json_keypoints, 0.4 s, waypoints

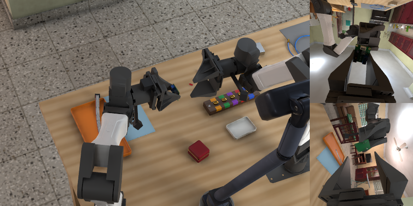R 295 -47 213, 1 100 2, 0 -2 100, 64. L 295 22 219, 5 -100 -7, 99 5 9, 34. Camera -565 448 1371, 57 -24 -78, -36 -93 3
{"right": {"points": [294.6, -167.0, 209.9, 295.4, -46.1, 170.6, 295.0, -48.0, 254.6]}, "left": {"points": [288.2, 141.3, 227.6, 321.6, 23.1, 221.3, 267.8, 20.5, 216.3]}}

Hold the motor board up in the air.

{"right": {"points": [293.7, -163.2, 209.7, 293.5, -42.2, 170.7, 292.6, -44.3, 254.7]}, "left": {"points": [287.6, 140.8, 228.0, 319.2, 22.5, 221.6, 268.7, 20.2, 216.9]}}
